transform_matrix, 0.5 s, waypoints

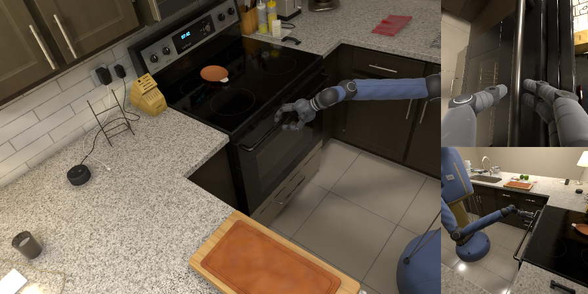R 912 145 522, 72 32 -61, 65 -1 76, 30, tips 0 -26 175, 15 26 177, -15 26 177. Camera 112 1193 1611, 58 -46 -67, -73 -67 -16
matrix: -0.242 0.649 0.721 0.912 0.946 -0.008 0.324 0.145 0.216 0.761 -0.612 0.522; gripper: 0.030; thumb: 0.000 -0.026 0.175; index: 0.015 0.026 0.177; middle: -0.015 0.026 0.177

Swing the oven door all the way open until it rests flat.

matrix: -0.243 0.648 0.722 0.921 0.945 -0.008 0.326 0.149 0.217 0.762 -0.610 0.518; gripper: 0.016; thumb: 0.000 -0.014 0.172; index: 0.015 0.017 0.175; middle: -0.015 0.016 0.175
